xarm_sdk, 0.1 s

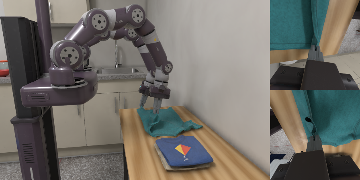R 435 -32 95, -17 0 -99, 99 -3 -17, 3. L 409 237 44, -36 -1 -93, -93 5 36, 2. Base. Camera 208 -914 421, 13 96 -23, 99 -14 -1
right.set_servo_cartesian([434.6, -31.6, 95.0, -170.4, 0.6, 88.1])
right.set_gripper_position(23)
left.set_servo_cartesian([408.6, 236.6, 44.4, 159.1, -1.4, -92.4])
left.set_gripper_position(22)
base.move(0.0, 0.0, 0.0)

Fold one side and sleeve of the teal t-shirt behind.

right.set_servo_cartesian([447.9, -33.1, 80.0, -168.3, 0.6, 88.1])
right.set_gripper_position(0)
left.set_servo_cartesian([412.8, 236.3, 39.2, 157.5, -1.1, -92.4])
left.set_gripper_position(0)
base.move(0.0, -0.1, 0.0)
